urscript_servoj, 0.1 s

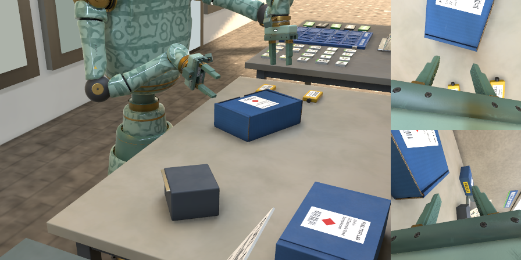R joints 18 14 -56 120 -21 -92 -2, 474 -69 147, 96 -9 -26, 26 -3 97, 60. L joints 68 37 -51 100 109 -126 -2, 535 197 188, 18 -10 -98, -98 9 -19, 60. Torso joints 328. Base. Camera 1438 -1065 589, -67 63 -40, 69 73 0
servoj([0.3218, 0.2395, -0.9774, 2.1030, -0.3662, -1.6110, -0.0316]) # right
rq_move(116) # right
servoj([1.1857, 0.6389, -0.8972, 1.7375, 1.9003, -2.2052, -0.0264]) # left
rq_move(116) # left
set_torso([0.328])
set_base([0.000, 0.000, 0.0000])

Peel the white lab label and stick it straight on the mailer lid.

halt
